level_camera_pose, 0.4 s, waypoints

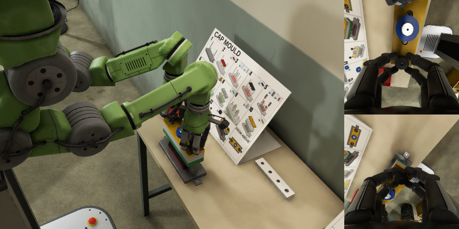R 83 778 696, 0 100 0, -44 0 -90, 12, tips 18 -14 147, 18 15 146, -18 14 146, -18 -15 146. L 19 776 822, 0 100 0, -83 0 -55, 14, tips 18 16 147, 18 -14 146, -18 -14 146, -18 14 146. Base. Camera 920, 1 68 73, 100 -2 0
R521694424500600500456500410012t500500500i500500500m500500500r500500500 L505694455500600500417500445014t500500500i500500500m500500500r500500500 B500500500

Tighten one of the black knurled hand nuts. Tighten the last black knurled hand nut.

R521694424500600500430500428000t500518491i500475488m500476488r500525489 L505694456500600500404500473000t500483492i500523488m500523488r500476488
